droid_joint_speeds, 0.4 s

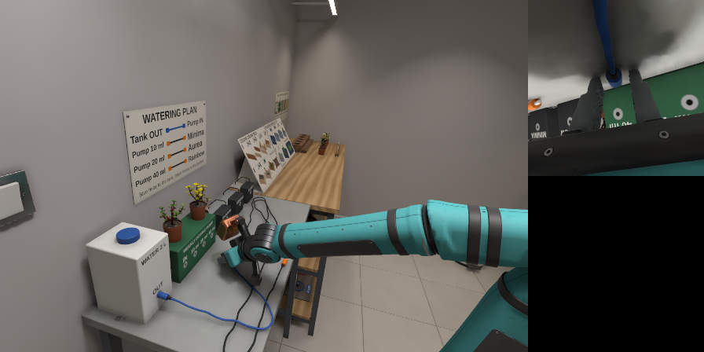R joints 34 -15 133 -32 15 37, 509 -342 867, 54 -54 -64, 70 71 0, 29. Camera 435 368 1420, -4 -93 -35, -100 2 6

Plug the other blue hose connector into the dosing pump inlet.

[0.00, -0.01, 0.00, 0.00, 0.01, 0.00, 1.00]
